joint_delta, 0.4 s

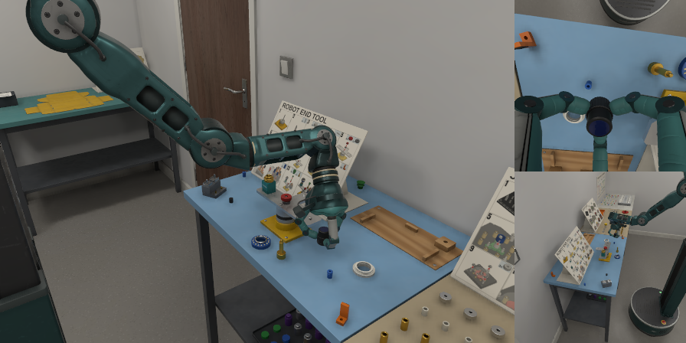R joints 15 35 55 -39 -95 -83, 520 -193 951, 1 0 -100, 41 91 1, 27, tips 0 -23 136, 19 11 135, -17 10 135. Torso joints 844. Base. Camera -56 -765 1529, 50 75 -44, 83 -56 -2

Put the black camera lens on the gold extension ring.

R422584387628325880485t500504498i494494496m506494496 B500500500
